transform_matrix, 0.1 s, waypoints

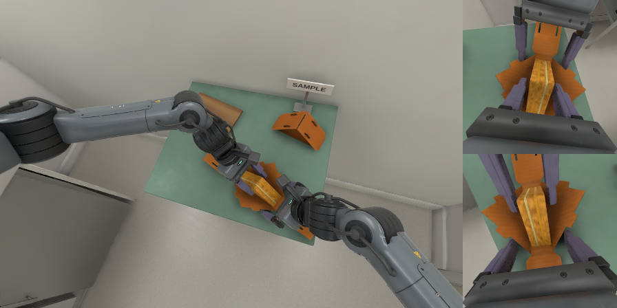R 381 -176 22, 19 50 -85, 93 -36 0, 94. L 410 -105 48, -20 -54 -82, -93 36 -1, 54. Base. Camera 265 -169 670, 31 23 -92, 30 -94 -14
right matrix: 0.305 0.933 0.190 0.381 0.790 -0.359 0.496 -0.176 0.531 -0.001 -0.847 0.022; gripper: 0.094
left matrix: -0.299 -0.933 -0.202 0.410 -0.759 0.361 -0.541 -0.105 0.578 -0.009 -0.816 0.048; gripper: 0.054
base: 0.000 0.000 0.000

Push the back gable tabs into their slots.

right matrix: 0.305 0.935 0.183 0.381 0.792 -0.356 0.497 -0.175 0.529 -0.006 -0.848 0.022; gripper: 0.054
left matrix: -0.302 -0.933 -0.198 0.416 -0.760 0.361 -0.541 -0.093 0.576 -0.013 -0.817 0.068
